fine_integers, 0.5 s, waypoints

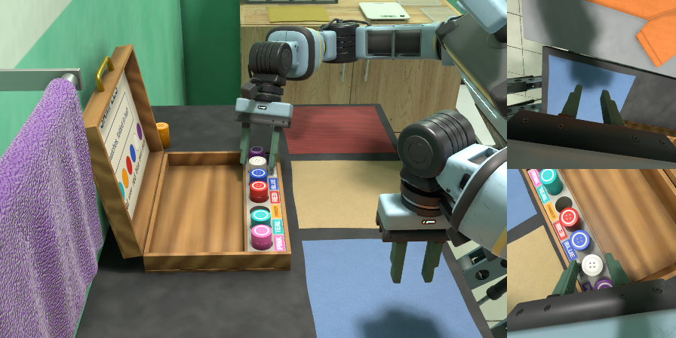R 588 -57 65, 14 47 -87, 96 -26 1, 49. L 383 355 123, 0 0 -100, 100 1 0, 34. Base. Camera 623 975 680, -2 -85 -53, -100 2 0
58849,-5661,6458,-22039,-16874,-5866,4856,38342,35478,12283,-22046,-22360,15,3364,0,0,0

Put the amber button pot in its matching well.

59378,-7028,10589,-22334,-16500,-6006,5156,38330,35483,12288,-22047,-22362,14,3364,1,-4,-2
